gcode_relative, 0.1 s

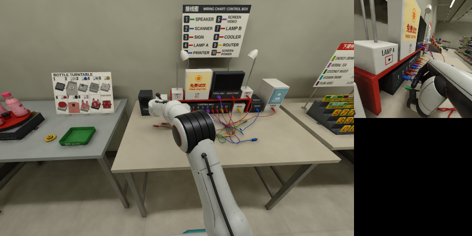R 828 66 40, 52 -15 -84, 9 -97 23, 0, tips 24 53 154, 27 78 157, 10 64 89, -14 61 79, -31 59 72. Base. Head -3 37. Camera 29 153 622, 80 -4 -60, -5 -100 0

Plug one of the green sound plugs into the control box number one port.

G91 G1 X2.4 Y-2.3 Z-1.0 A-0.1 B-0.2 C-0.2 S0.3
M100 (thumb) -0.2 -1.7 1.1
M100 (index) -0.5 1.4 1.4
